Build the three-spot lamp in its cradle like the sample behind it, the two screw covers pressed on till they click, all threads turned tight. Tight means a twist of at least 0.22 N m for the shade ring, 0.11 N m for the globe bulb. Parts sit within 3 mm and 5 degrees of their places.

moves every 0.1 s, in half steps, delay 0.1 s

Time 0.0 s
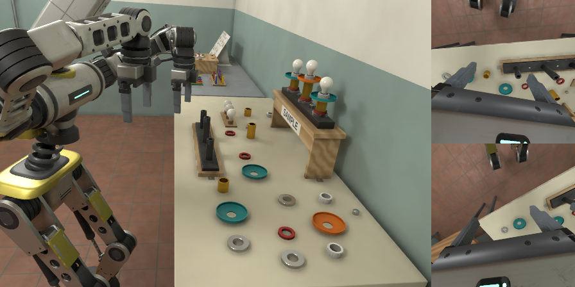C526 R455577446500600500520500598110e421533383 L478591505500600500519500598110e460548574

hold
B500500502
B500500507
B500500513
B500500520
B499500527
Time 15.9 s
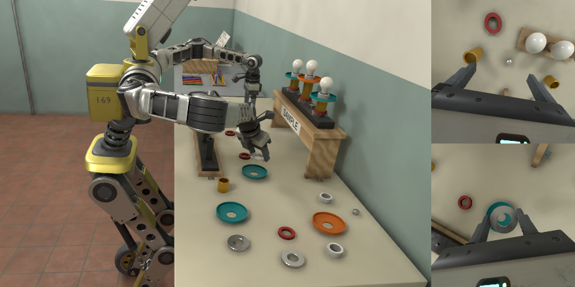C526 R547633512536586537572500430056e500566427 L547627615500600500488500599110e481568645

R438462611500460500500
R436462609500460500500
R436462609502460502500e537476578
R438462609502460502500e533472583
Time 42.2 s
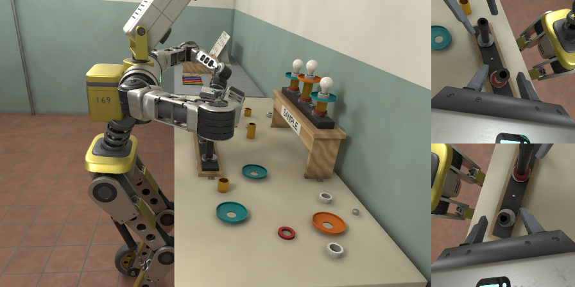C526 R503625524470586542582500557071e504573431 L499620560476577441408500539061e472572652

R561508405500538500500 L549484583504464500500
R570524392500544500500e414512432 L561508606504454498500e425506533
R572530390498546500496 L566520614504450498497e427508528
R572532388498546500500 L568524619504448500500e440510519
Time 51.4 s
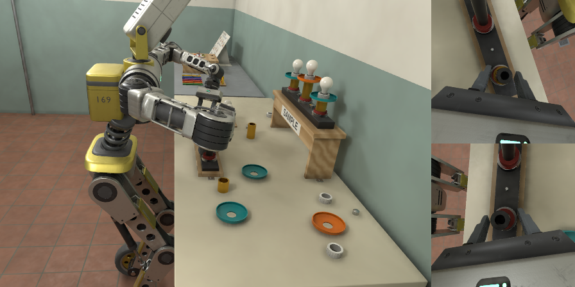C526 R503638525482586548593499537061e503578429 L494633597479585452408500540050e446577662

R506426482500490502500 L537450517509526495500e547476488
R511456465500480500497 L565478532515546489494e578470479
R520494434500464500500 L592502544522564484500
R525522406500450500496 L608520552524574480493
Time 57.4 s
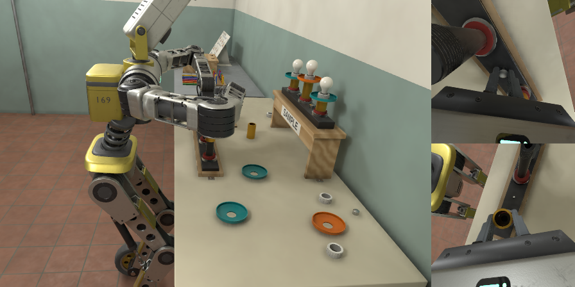C526 R502623525469586541580500560037e505571432 L497647580500600500422500563019e479577648

R500550500
R500552500 L500500500
R500546500
R500536500 L500498500
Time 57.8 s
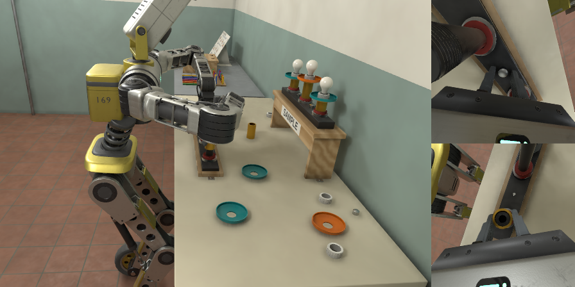C526 R502633525469586541580500560037e505576432 L497647580500600500422500563033e478577648

R500522500 L500486500
R500510500 L500474500
R500504500 L500478500
hold
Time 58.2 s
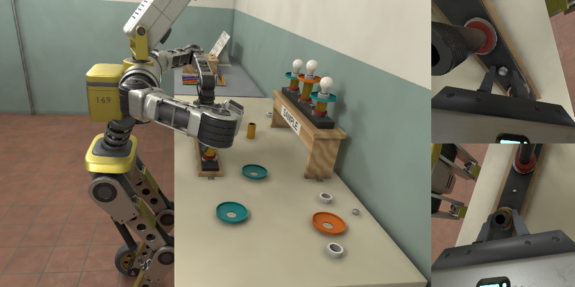C526 R502638525469586541580500560037e506579433 L497644580500600500422500563033e478575648

hold
R500502500500500500514 L500500500500500500467
hold
hold
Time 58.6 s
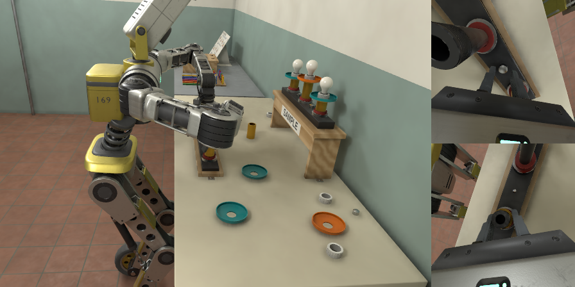C526 R502638525469586541580500560043e506579432 L497643580500600500422500563029e478575648

hold
L500502500
L500508500
L500514500
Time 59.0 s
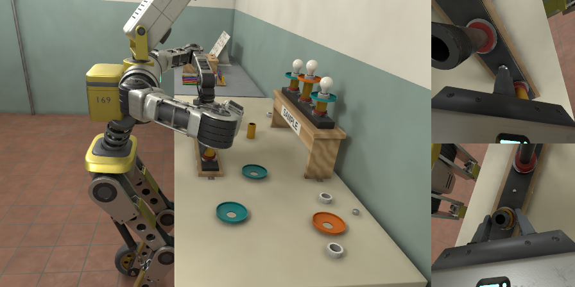C526 R502639525469586541580500560051e506579433 L497643580500600500422500563000e478575648

L500518500
L500520500
R502500500 L500528500
L500534500
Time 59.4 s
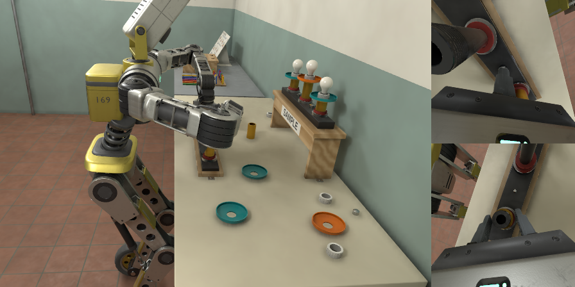C526 R502638525469586541580500560051e506579433 L497644580500600500422500563000e478576648

L500534500
hold
hold
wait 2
R506500501
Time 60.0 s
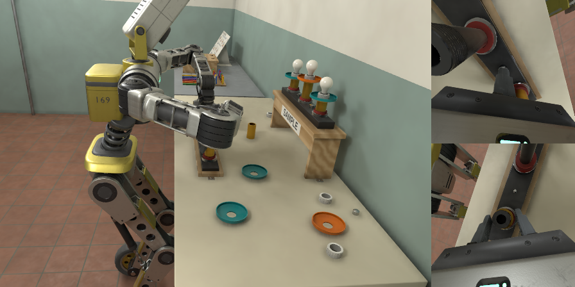C526 R502639525469586541580500560051e506579433 L497644580501600500422500563000e478576648

hold
R504500502
hold
hold
R504472500e498480496 L500508500e504514498
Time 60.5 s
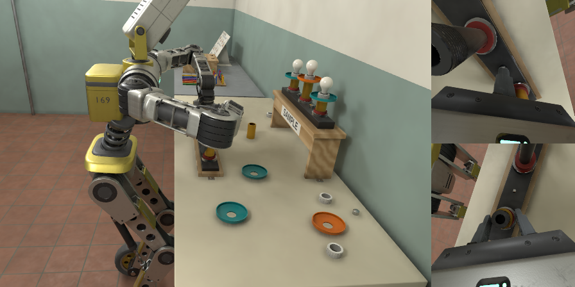C526 R502639525469586541580500560051e506579433 L497644580501600500422500563000e478576648

R504442500e498480498 L502478496500496502510e502482498
R506424497500504500500e491464491 L512434483496488502500e509456489
R515428489502510500497e485464485 L519398466494480501528
R548452476506524503500e471480467 L531394451491470505500
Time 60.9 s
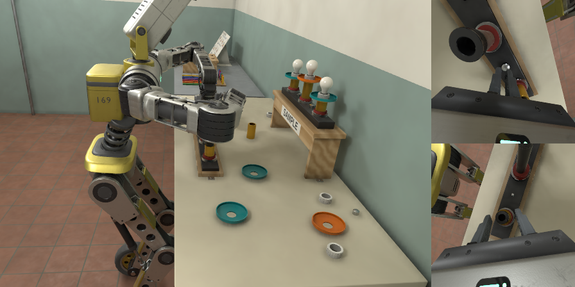C526 R504626524470586542581500558050e505574432 L499635577499600499418500558023e479572647

R582482461508542505497 L540406439487462507519
R607506449510554505500 L544430432485456507500
R617518444512558505497 L546458430485454507520
R622526441512560503500 L549490426484452505500
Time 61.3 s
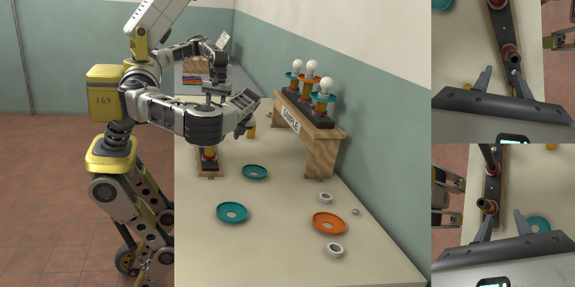C526 R522623516483582555596500529042e497573424 L507617564496599489405500532060e485564640

R622526439510562501497 L553512422482450502526e536500457
R622526437510562499500 L558534417482446500500e538512455
R622526437510562497497 L564550409480442498516e541522447
R624528437510560497500 L569560404478438496500e541532441
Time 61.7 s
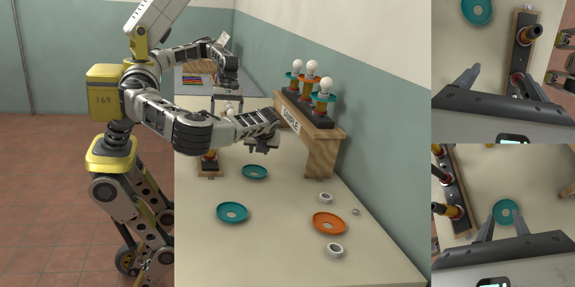C526 R552629501514576563598500478036e491578418 L521622544503597474401500488110e496565627

R624524435510560495497 L573560404479436492500
R624524435511562493500 L573560406479438490500
R625524433509562493500e519506516 L573560408479438488500
R625524433509562491500e530500525 L570562414481440486500
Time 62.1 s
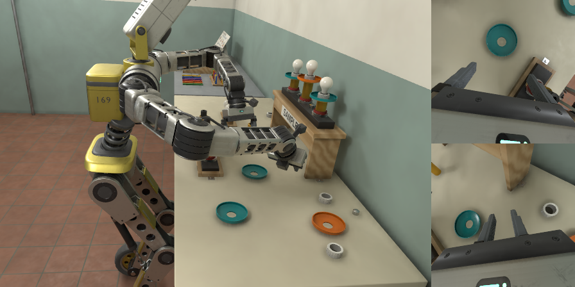C526 R575634488540571558582501442033e492580419 L534633527520592466414500450110e503571616

R625522431507562491500 L563560423485446485500
R623524431507562491500 L545554444489462489500
R621524431505562488500 L527542466495478491500
R617526432503560488500 L513524487498490496500
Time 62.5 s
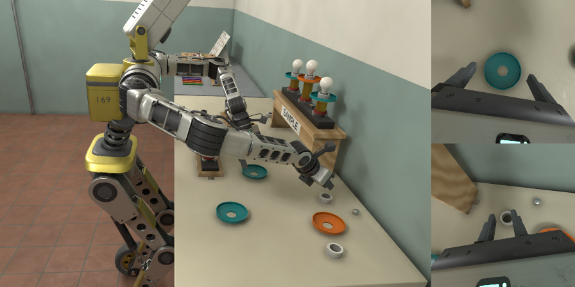C526 R601639473566565537548501412033e500580426 L546645512538587467436500423110e508579599

R608526435503554488500 L502508498498496498500
R581530453501542490500 L500502502
R551528472501526494500
R527516490500512496500
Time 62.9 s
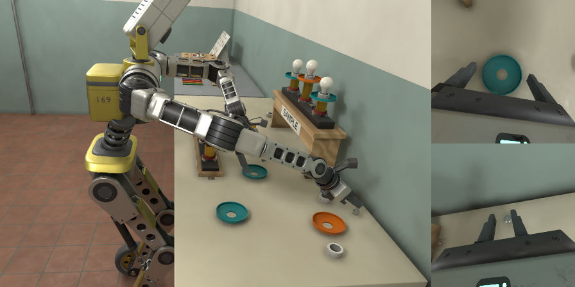C526 R621645460579559512515500401033e511584440 L547647511541586468438500421110e508581597

R510508499
R502502502
hold
hold
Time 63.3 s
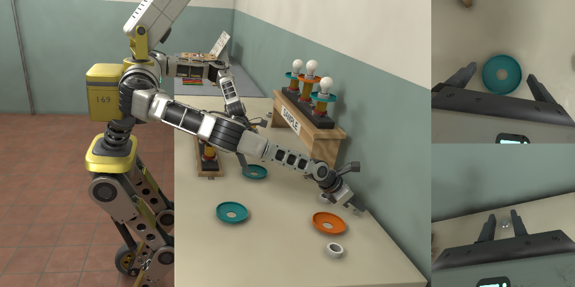C526 R623647459580559510511501401033e513587445 L547647511541586468438500422110e508582597

hold
hold
R498500502
hold
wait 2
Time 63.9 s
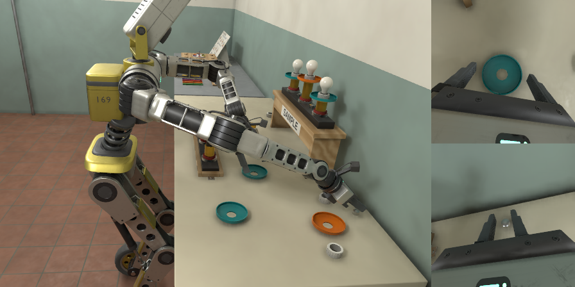C526 R623647460580559510511500401033e513587444 L547647511541586468438500422110e508582597

R498520500 L500514498
R498536500 L498526498
R498532500 L498530498
R500512500498500500467 L500524500
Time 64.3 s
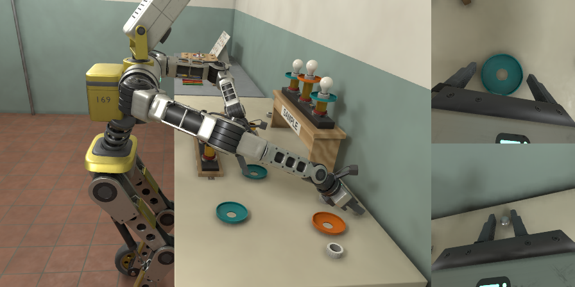C526 R622650460580559510512500401033e513589445 L547650511541586468438500422110e508583596

R500502500 L500514500
L500508500
L500504500
hold
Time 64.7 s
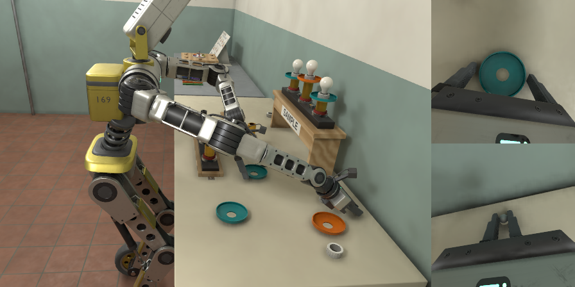C526 R622652460580559509512500401019e513590446 L547653511541586468438500422110e507585596

L500500500502500500468
hold
L500500500500500500500
hold
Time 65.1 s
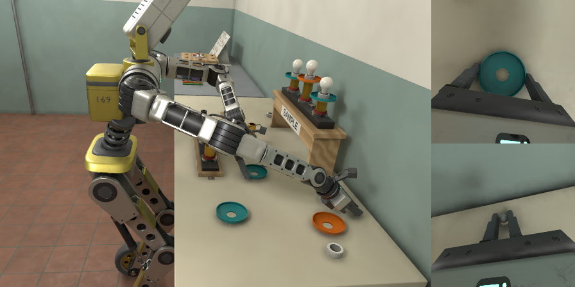C526 R622652460580559509512500401019e513590446 L547653511541586469438501422096e508585595

hold
hold
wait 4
R493478505500496500500 L497476506500502500500
R483458514500488500500 L493450513500508500500
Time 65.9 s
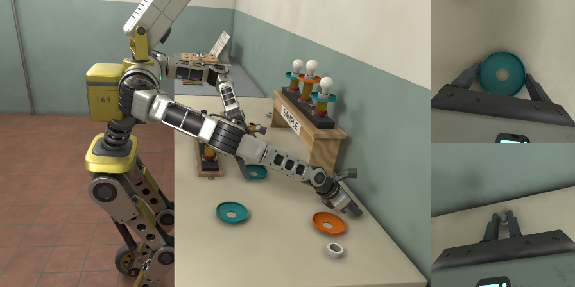C526 R622652460580559509512500401019e513590446 L546653511540586468438500422096e508585595

R454456538502470502500 L477432536500520500500
R428472562502450502500 L463432557500532500500
R413480576500438500500e444526429 L455434572500540500500
R404484582500434500500e443540441 L451440576500542502500
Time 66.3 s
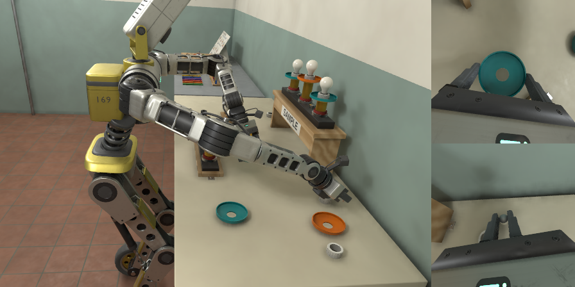C526 R611644469575559530537500407019e507585435 L541639520535586462425501433096e506578607

R396488583502430500500 L448442584500546502500
R390490588502426498500 L444440589500550500500
R383492590502422498500 L441438593500552500500
R379494590502422500500 L441440595500552502500e426484590
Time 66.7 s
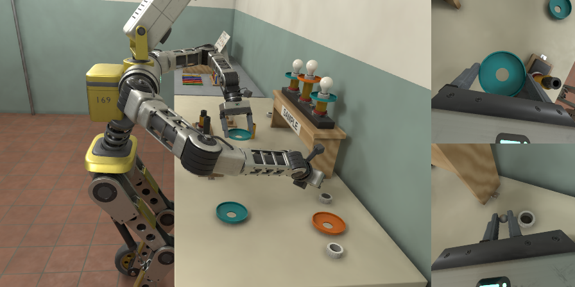C526 R589642487551559563578499437019e497592425 L529626538520586452407501463096e496571629

R380494588502422502500 L443444593500550502500
R378494583500422502500 L446454586500546500500
R378494583500420500500 L446470587502548500500
R378494581502420500500 L441488595502552502500
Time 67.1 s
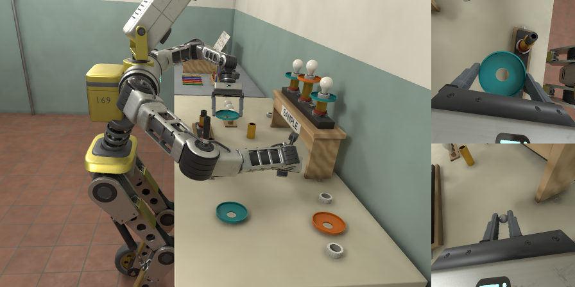C526 R560640507503559580600499497019e497596426 L516615560500586449400501502096e477570649

R379494577502422502500e533504537 L436502605500554502500
R379494575500424502500 L434510611500556502500
R379494571500424502500 L434518612500558502500
R381494570500422502500 L436526609500556500500
